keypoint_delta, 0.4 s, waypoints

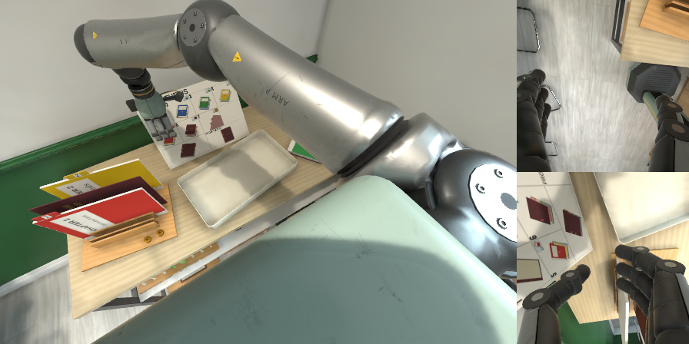R -314 493 470, -1 100 1, 36 1 -93, 30, tips 0 -25 145, 23 23 147, 0 23 147, -23 23 147. L -668 418 -89, 0 100 0, 85 0 52, 126, tips 0 76 145, 23 -74 147, 0 -74 147, -23 -74 147. Base. Head -32 58. Camera 1551, 0 85 52, 100 0 0

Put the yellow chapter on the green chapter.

R497500497502499497499499506t500500500i500500500m500499501r500500501 L497502497500499501500500501 B503593501 E501500
